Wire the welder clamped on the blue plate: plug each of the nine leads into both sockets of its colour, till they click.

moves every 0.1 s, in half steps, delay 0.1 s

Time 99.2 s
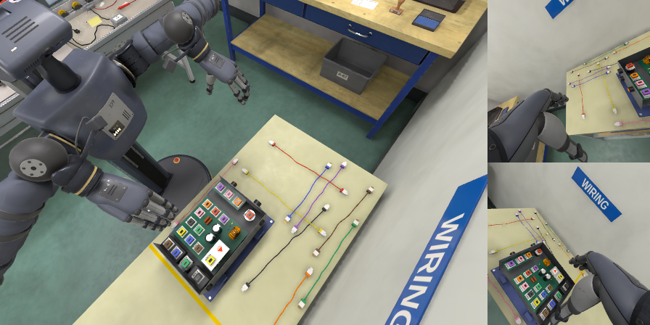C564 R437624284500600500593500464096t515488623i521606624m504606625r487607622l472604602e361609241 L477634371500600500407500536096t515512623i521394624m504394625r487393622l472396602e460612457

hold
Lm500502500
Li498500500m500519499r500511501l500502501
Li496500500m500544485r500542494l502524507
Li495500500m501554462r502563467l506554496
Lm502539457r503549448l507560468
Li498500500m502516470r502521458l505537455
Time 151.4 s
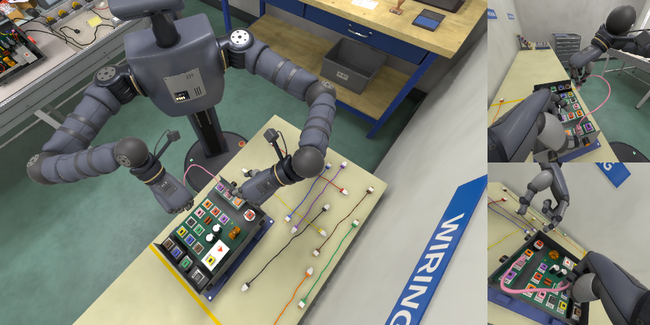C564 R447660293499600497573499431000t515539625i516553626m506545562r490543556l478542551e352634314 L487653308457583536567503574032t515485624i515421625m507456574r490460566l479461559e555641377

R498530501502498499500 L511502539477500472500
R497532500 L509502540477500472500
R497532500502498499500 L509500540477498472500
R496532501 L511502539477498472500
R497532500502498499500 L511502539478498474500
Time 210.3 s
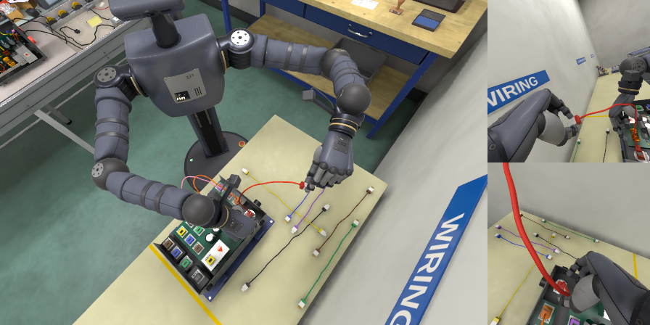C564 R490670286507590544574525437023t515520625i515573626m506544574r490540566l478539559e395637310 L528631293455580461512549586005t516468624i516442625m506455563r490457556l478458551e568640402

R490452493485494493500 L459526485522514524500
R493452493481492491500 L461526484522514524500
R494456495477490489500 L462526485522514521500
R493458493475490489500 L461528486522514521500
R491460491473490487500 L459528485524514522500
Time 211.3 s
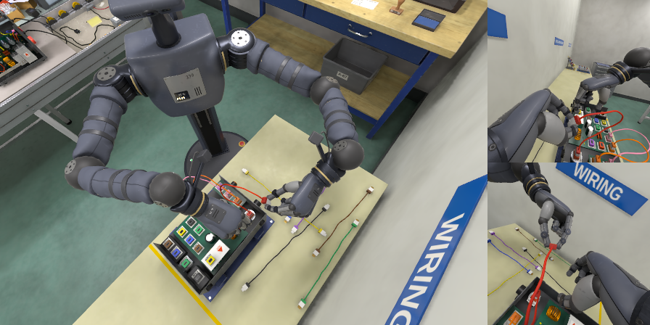C564 R485650279522598505585484449023t515520625i515573626m506544574r490540566l478539560e381632309 L505645287420559510523516596005t516468624i516442625m506455563r490457556l478458551e556647380

R487478482475490489500e467502502 L457530484524514522500
R487480482476490488500e471506501 L457530484522514524500
R491484484480492490500 L462528485520512520500
R493488487485494493500 L467524489518510519500
R496492495492496496500 L475518493515508514500
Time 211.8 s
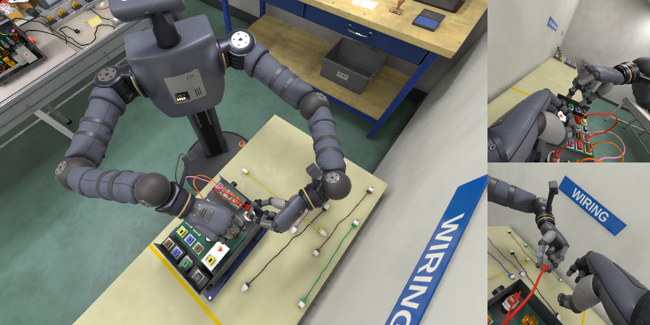C564 R483645274531594488586467461023t515520625i515573626m506544574r490540566l478539560e374634309 L494652284412538530533502594005t516468624i516442625m506455563r490457556l478458551e547653369

L484510494509506509500
L492504499
L497502500t502488496i501510497
L500500500500500500500
hold
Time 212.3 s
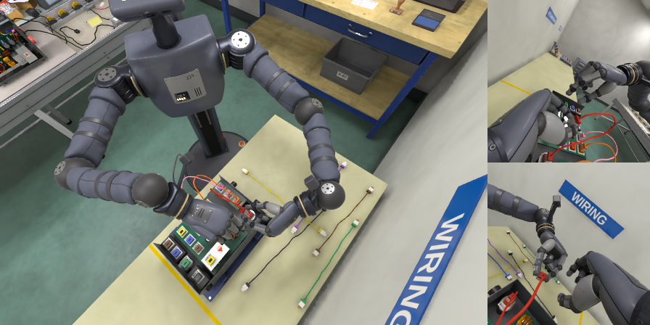C564 R483645274532594487586465462023t515520625i515573626m506544574r490540566l478539560e373634309 L492653283412533534536500593004t516467624i516441626m506455563r490457556l478458551e544654367

hold
R501500502t500502500i499498500 Lt501490497i502512496
R504502512t500506500i499494500
R508504524499500498500i500494500
R512506538497502500500t500505500i500493500
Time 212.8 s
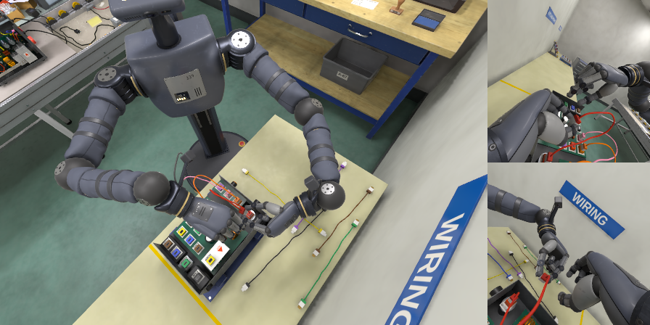C564 R484645276532594486586465462016t515525625i515569626m507544574r490540566l478539560e373634309 L492653283412533534536500593004t517467624i516441626m506455563r490457556l478458551e544654367

R516508550497502500500t500505500i501493500
R517508544499502498500t500505500i501493500
R513508528t500505500i501493500
R507504513t500505500i501493500
R502502506t500505500i501493500 L500500500t500490497i502513496
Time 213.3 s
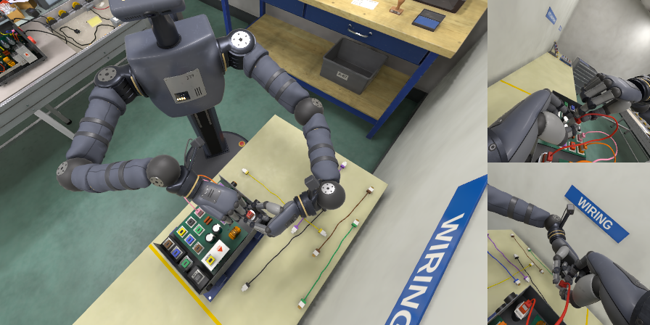C564 R487647285533593485585464461004t515532625i516558626m506544574r490540566l478539560e374635309 L492653283412533534536500593004t516467624i516441626m506455563r490457556l478458551e544654367

Rt500505499i501493499
Rt500506500i500499499
Rt500505500
Rt500505500
Rt500506500
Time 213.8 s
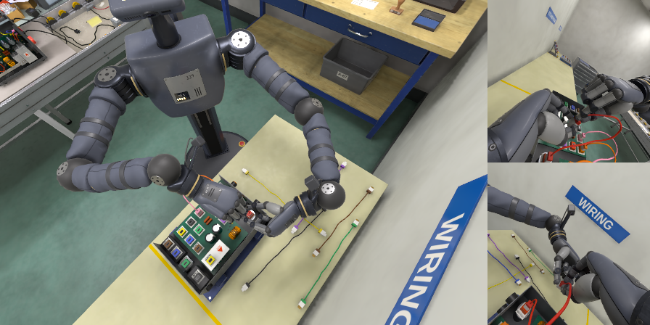C564 R487647285533593485585464461000t515538625i516557626m506544574r490540566l478539560e374635309 L492653283412533534536500593004t515468624i516442626m506455563r490457556l478458551e544654367

Rt500507500
Rt500507499
Rt500505498i500497499
Rt500509497i501490498m500500499r500500499l500501499
Rt501514495i502486496m500500497r500500497l501500497 Lt501494499i501507498
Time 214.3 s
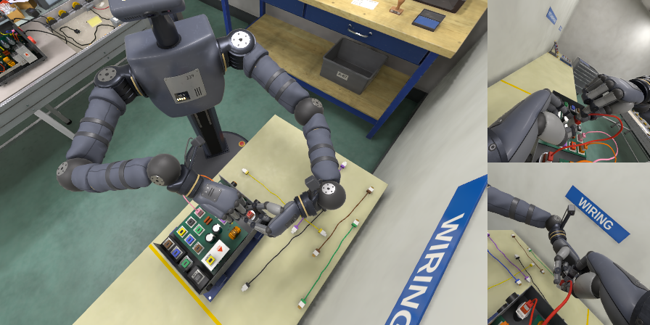C564 R487647285533593485585464461000t515541625i516556626m506544574r490540566l478539559e374635309 L492653283412533534536500593004t515467624i516442626m506455563r490457556l478458551e544654367

Rt501516495i502485495l501501497 Lt500499500i500501500
Rm500500497r500500497 Lt500501500i500499500
Rm500500497r500500497l501501498 Lt501502500i500498500
Rm500500497l500500498 Lt501504500i500497500
Rm500500497r500500497l500500498 Lt500507500i499491499m500500502r500501502l500501501
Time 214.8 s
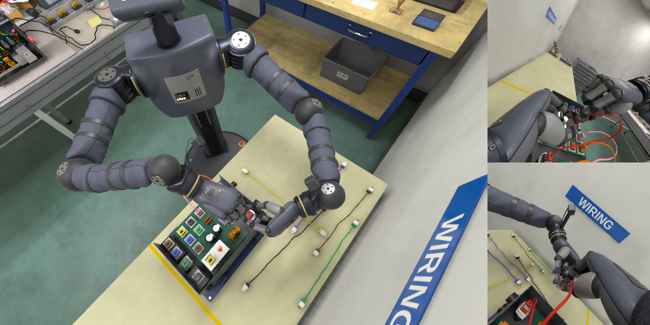C564 R487647285533593485585464461000t515541626i516555626m507544569r490540561l479540555e374635309 L492653283412533534536500593009t515470624i516439626m506455563r490457556l478458551e544654367

Rm500500497l500500498 Lt500515500i499484499m500502504r500502504l500502504
Rm500500497r500501497l500501498 Lt500514500i500484499m500501508r500501503l501502506
Rm500500497l500501498 Lt500509500i500490500m500501506r500501506l500500504
Rm500500497r500501498l500501498 Lt500503500m500500506l500500502
Rm500501498r500501498 Lm500500504r500501505l500500502
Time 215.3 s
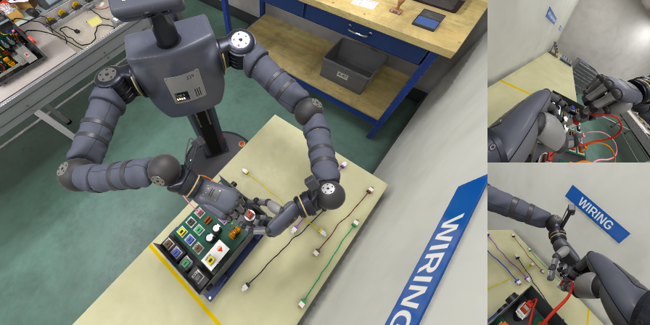C564 R487647285533593485585464461000t515541626i516555626m507544564r490541557l478541552e374635309 L492653283412533534536500593032t515486624i515421625m506456571r490459563l478460556e544654367

Rm500501498l500501499 Lr500500502
Rr499501499 Lr500500502l501500502
Rr499501499 L504500499
R496500501 L509496496
R494498502 L517490493l500501501
R491498504 L526484491498500497500
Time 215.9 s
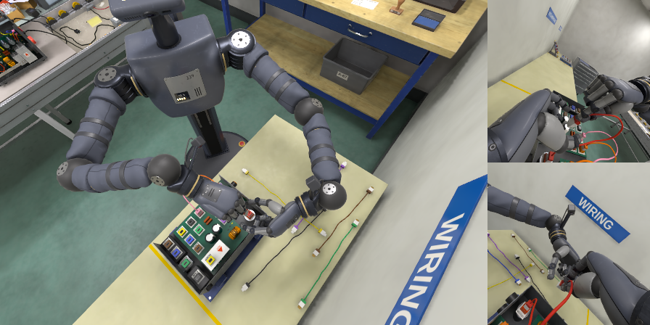C564 R487647285533593485585464461000t515541626i516555626m507545563r490543556l478542551e374635309 L493653282412533534536500593032t515486624i515420626m506456574r490460566l479460559e544653366

R489500505 L535476487496502491500
R485502506 L539474489493504487500
R479504508501502502500 L534474500490506483500
R470508509504504505500 L526482516486506478500e517464510
R461510514505506506500 L516490533483508473500e531478527
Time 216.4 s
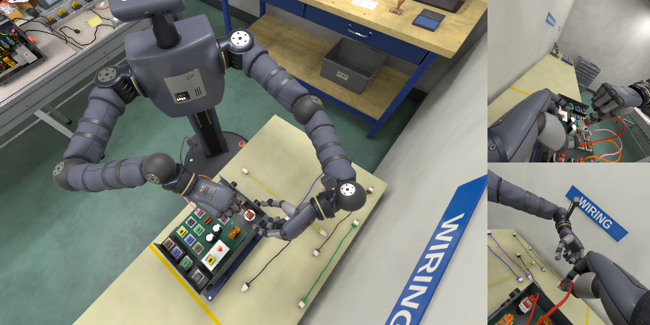C564 R482648287532594485585465460000t515541626i516555626m507545563r490543556l478542551e369635309 L503647281417545534539502592032t515486624i515420626m506456574r490460566l478461559e543643363

R454510518504508509500 L510498545482508471500e541492540
R450512519504508509500 L505506551482508468500
R448512517506508508500 L503506555482510468500
R450514516507508510500 L500506554481510470500
R456516514507508510500 L501508553481510470500
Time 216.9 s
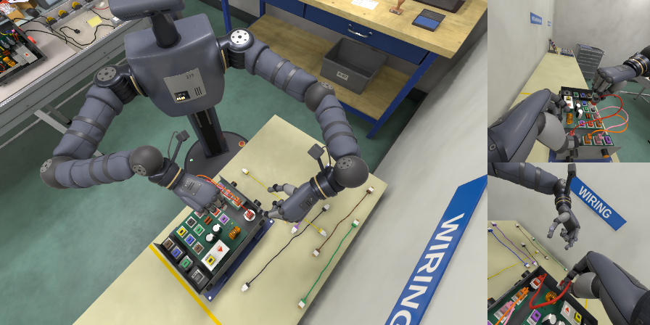C564 R469651291524596488584473453000t515541626i516555626m507545563r490543556l478542551e359634312 L505648293437571530547505588032t515486624i515420626m506456574r490460566l478461559e554642375

R467522512507508510500 L503508555482510468500
R479532508508510511500 L503506555482510468500
R490538503507510513500e503498498 L500508554481510470500
R496542501507510513500e509498496 L500508554481508470500
R498542501507510510500 L503508555482508468500
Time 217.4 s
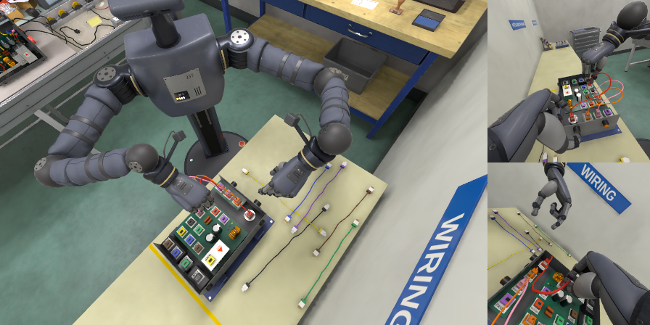C564 R462660294513599492581485444000t515541626i516555626m507545563r490543556l478542551e357635312 L507652308463591519557506582032t515486624i515420626m506456574r490460566l478461559e562640388

R498542501507510510500 L501508556482510468500e522484548
R497544500507510513500 L500508554482510468500
R498544501505510511500 L500508552483510473500
R498542501506510508500 L501508546485508476500
R500540500505506506500 L500506534489506481500
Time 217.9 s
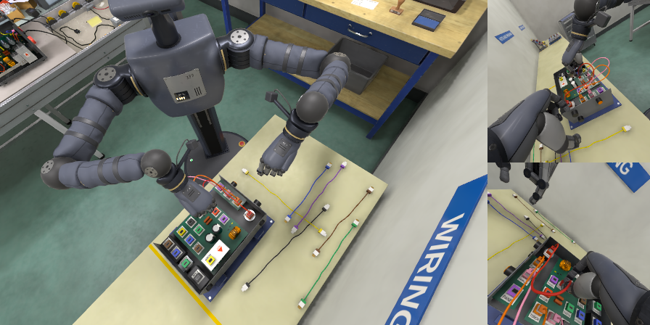C564 R461672294503600498577497436000t515541626i516555626m507545563r490543556l478542551e361638311 L508654322491600504564502576032t515486624i515420626m506456574r490460566l478461559e568637401

R500536500 L500504520493504487500
R499528498501502502500 L500502510498502494500
R499518498
R500510500 L498500501500500500500
hold
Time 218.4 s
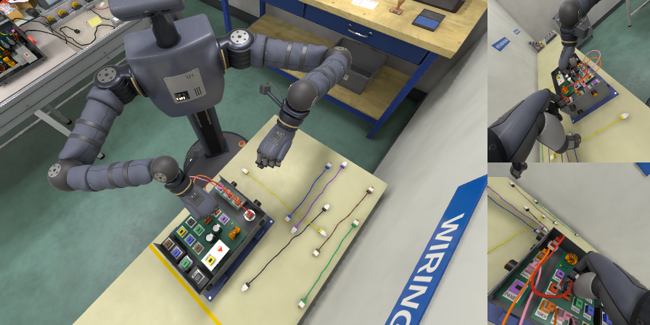C564 R461679294500600500575500434000t515541626i516555626m507545563r490543556l478542551e362641311 L509655326500600500566500575032t515486624i515420626m506456574r490460566l478461559e568637403

hold
hold
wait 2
R498500501500496500500 L506502501500496500500
R500500503499490498500 L510508503500494497500
R498502504499486496500 L517516507499488496500
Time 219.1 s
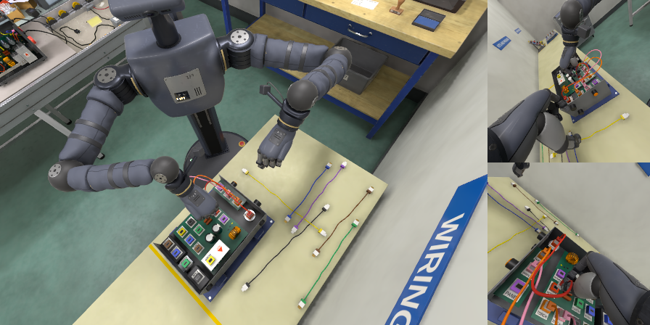C564 R461680294501600500577499436000t515541626i516555626m507545563r490543556l478542551e361641311 L510656326501600500564500576032t515486624i515420626m506456574r490460566l478461559e568637404

R495506504501484494500 L526522508498480494500
R498510504501486494500 L535528511500474493500
R500512503 L544536513500470490500
R500514500500498500500 L548540515500466490500
R498518501 L549540517500466490500
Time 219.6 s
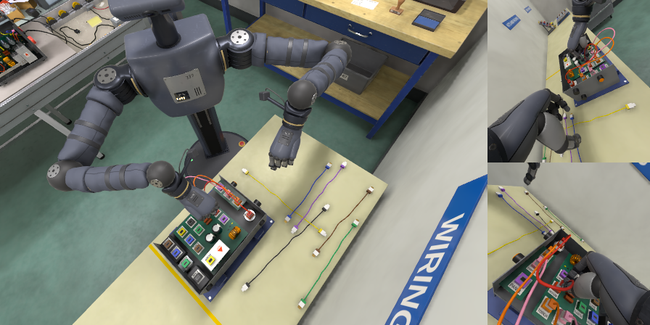C564 R461682295504600500583497444000t515541626i516555626m507545563r490543556l478542551e358643312 L520664329508600501543496590032t515486624i515420626m506456574r490460566l478461559e570638413

R496524501 L549540514499466488500
R494532499 L548542512499464488500
R494538499 L548542512499464488500
R494540499e497508502 L550542511499466488500
L549542509500466490500
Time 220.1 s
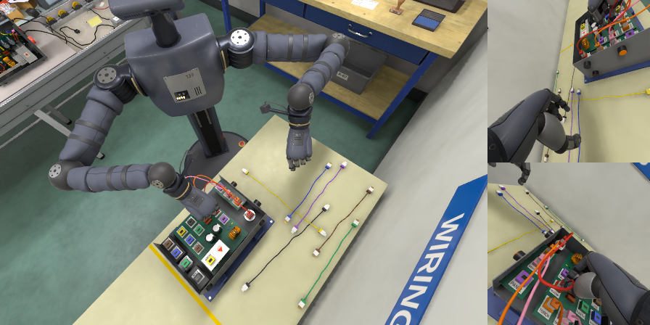C564 R460684295506600499583495444000t515542625i516555626m507545563r490543556l478542551e357644313 L534675334518598504511494599032t515486624i515420626m506456574r490460566l478461559e571639423

R496528501 L549542509500466490500
R497518500 L550544508502466489500
R499506498 L551542510502464489500
R502500499 L550540511499464488500
R502494499 L548540512499466488500
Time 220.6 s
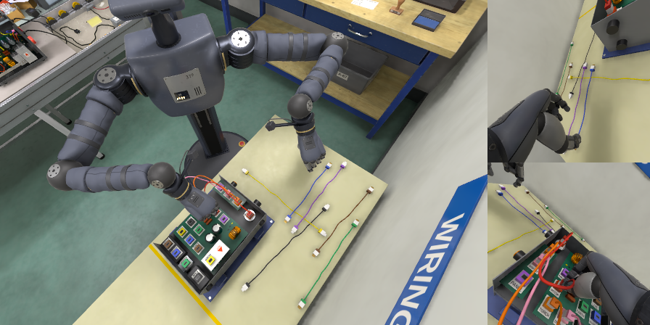C564 R460684295504600500583497444000t515543625i516555626m507545563r490543556l478542551e358644313 L548687337525596511477495597032t515486624i515420626m506456574r490460566l478461559e571641426

L548540512499466488500
L549542514499466488500
L549542514500466490500
L549540514500466490500e499506488
L547540513499466488500
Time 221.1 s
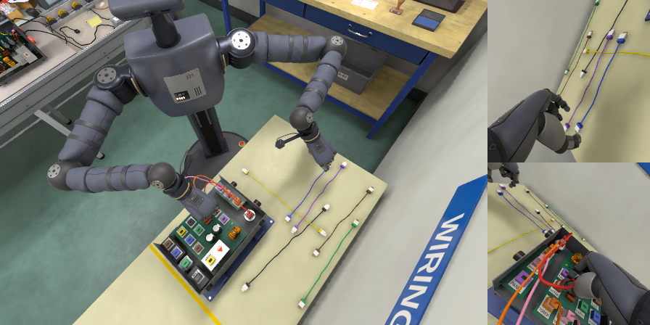C564 R460683295504600500583497444000t515542625i516554626m507545563r490543556l478542551e358644312 L562698341529594519447499585032t515486624i515420626m506456574r490460566l478461559e571643425

R500496500 L547538513499466488500
L540534511500472490500
L531526509500478493500
L522516506501484494500
L512510503500490497500
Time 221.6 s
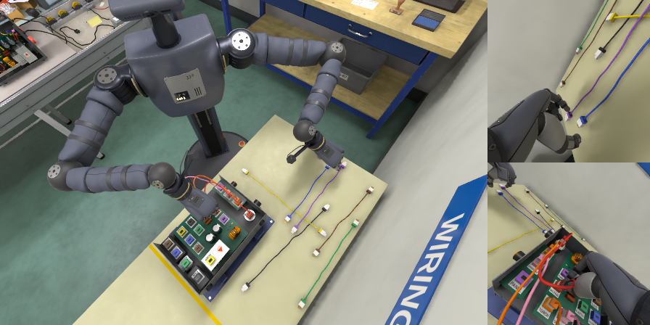C564 R460683295504600500583497444000t515542625i516554626m507545563r490543556l478542551e358643312 L572706344531591526428504569032t515486624i515420626m506456574r490460566l478461559e570647422

hold
hold
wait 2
L501500502
hold
hold
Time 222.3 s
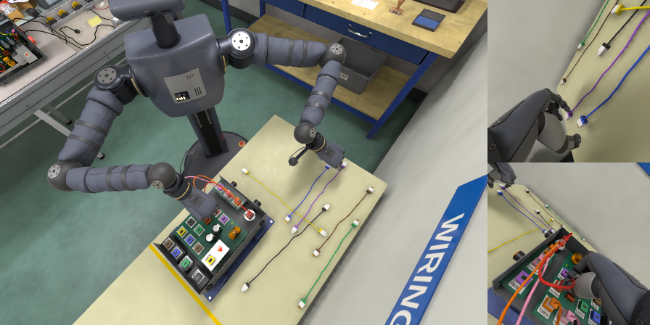C564 R460683295504600500583497444000t515542625i516554626m507545563r490543556l478542551e358644312 L572707344531591527427505568032t515486624i515420626m506456574r490460566l478461559e570647422

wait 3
R500494500
hold
hold
Ri502488495 L498504501t500496500i500504500
Rt500508497i501493497m500500502r500499502l500499501 L498510501t500488500i500512500
R500492500t500495499i500503499m500499504r500498506l501498505 L501518502t500488500i500513500
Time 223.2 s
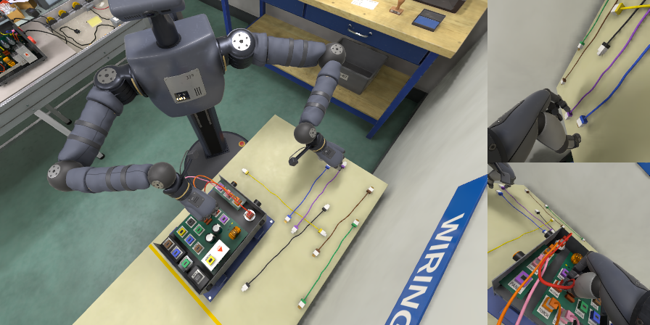C564 R460683295504600500583497444000t515543625i516555626m507545563r490542556l478542551e358643312 L572708344531591527427505568025t515481624i515425626m506456574r490460566l478461559e570647422

R500488500t500487499i499510500m500499509r501497507 L501524502t500489500i500513500
R498478497t500487499i499511500m500499505r500499507 L500524503t500490500i501512500
R493472493t500489499l500500502 L501520502t500490500i501507500
R489456488t500496500i500503500m500500502r500501503 L500514500t500500499i500504499
R489438485l500500502 L500508500t501497499i501507498m500500499r500500499l501500499
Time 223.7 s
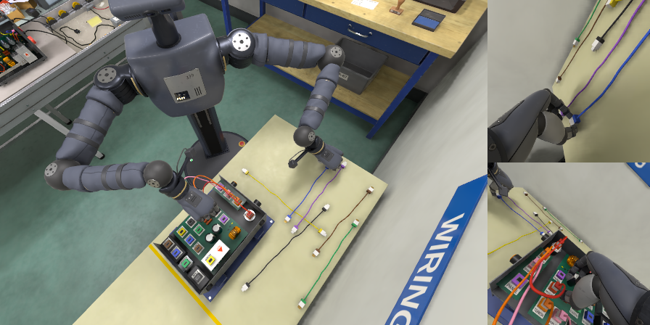C564 R459676293504600500583497444012t515528624i515566625m507544570r490540565l478540557e357640312 L572713344531591527427505568005t514468624i515440626m506456574r490460566l478461559e570649421

R492418489r500500501 Lt502493497i502512496m500500497r500500497l501500497
R495406494m499500502e504448499 Lt503491497i502512496
R496398495l500500501 Lt503489497m500500497r500500497l501500497
R494396495m500500502 Lt503490498m500500497r500500497
R493406493 Lm500500497r500500497l501499498
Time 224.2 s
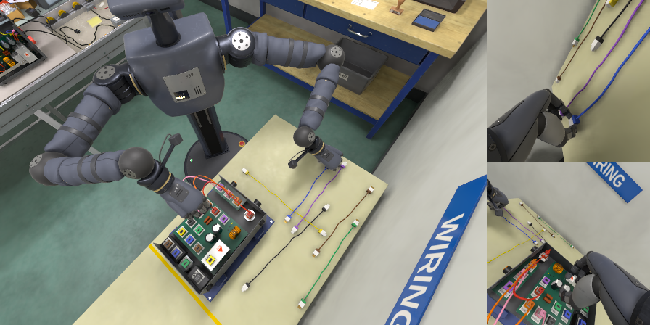C564 R457650291504600500583497444012t515528624i516566625m506544574r490540566l478540559e359627312 L573713344531591527427505568004t514468624i516442625m506456570r490460562l479461556e570648421

R491420491l501499501 Lm500500497r500500497l500500498
R493444493
R494466495 Lt504490497m500500497r500499497l500500498
R498484497
Lm500500497l500499499
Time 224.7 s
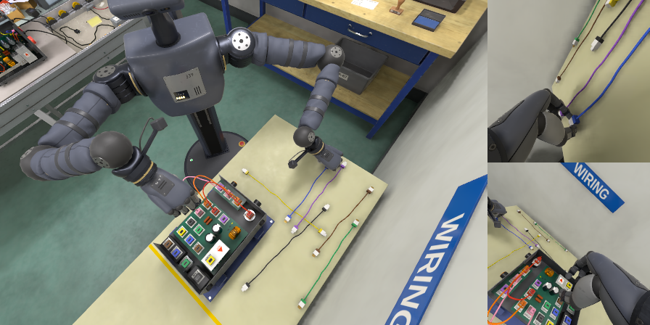C564 R455637290504600500583497444012t515528624i516566625m507544574r490540566l479539560e360621312 L573713344531591527427505568004t514468624i516442625m507456566r490459558l479461552e570648421

Lm500500497r499499498l500499499
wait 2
Lm500499499r500498499l500499499
R500502497
R500504497
hold
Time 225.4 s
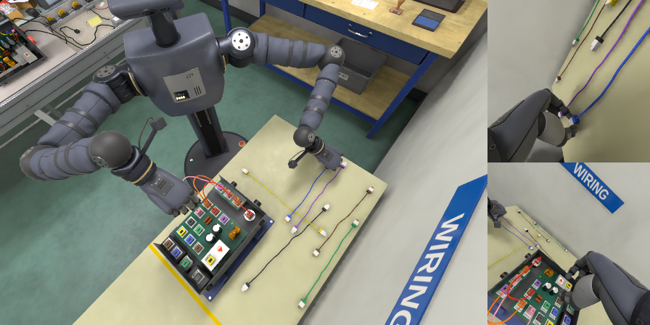C564 R455637289504600500583497444012t515528624i516566625m507544574r490540566l479539560e360622312 L573713344531591527427505568005t514468624i516442625m507455562r490457556l478459551e570648421

R502502499
hold
hold
R494500492502500499500 L500500500
R484500482503502498500 L500494500
R470500465505504496500 L498484497500502500500
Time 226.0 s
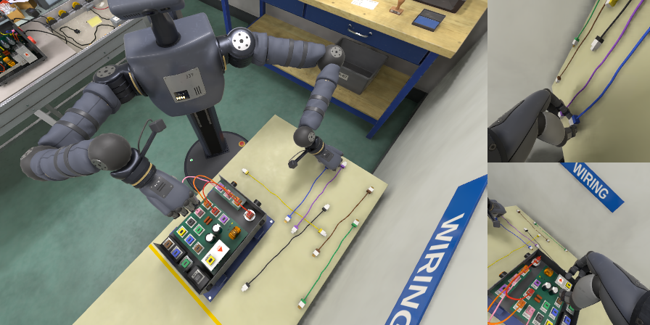C564 R454637287505600501582497443012t515528624i516566625m507544574r490540566l479539560e359622312 L573713344531591527427504568005t515468624i516442625m507455562r490457556l478459551e570648421

R457500450506504495500e471506508 L494472492
R442500436511504495500 L491462487498506501500
R436500428513506493500 L486456481497510502500
R436500425511508492500 L484450474495512504500
R436500425510506493500 L481444467496514505500
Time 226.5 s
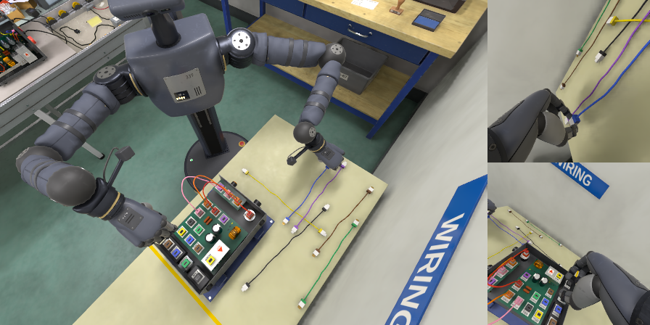C564 R439637270511599510579498439012t515528624i516566625m507544574r490540566l479539560e352626314 L570703340531592523432505573005t516468624i516442625m507455562r490457556l478459551e570646421

R435500426511506495500 L478434459495516506500
R437502427513506493500 L473428453495520506500
R443500435510506493500 L469424446493524507500
R452500443506506495500 L465422441491526509500e500478473
R466500460505504496500 L464422440491526509500
